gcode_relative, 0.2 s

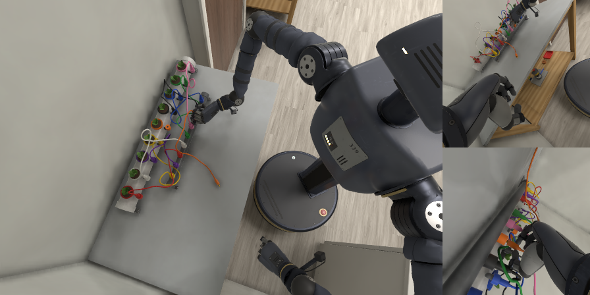R 454 -469 92, 75 -63 -18, 64 77 0, 6, tips 17 32 106, 18 60 108, 6 45 63, -10 43 56, -22 42 51. L 379 200 138, 0 0 -100, -34 94 0, 11, tips 17 -28 107, 18 -65 108, 6 -43 74, -10 -40 66, -21 -39 60. Base. Camera 474 94 1106, -8 -32 -94, -92 38 -5

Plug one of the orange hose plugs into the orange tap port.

T1 G91 G1 X-0.4 Y1.4 Z7.2 A0.0 B0.0 C0.0 S7.1
T1 M100 (thumb) 0.1 1.9 0.0
T2 G91 G1 X0.0 Y0.0 Z0.0 A0.0 B0.0 C0.0 S11.2
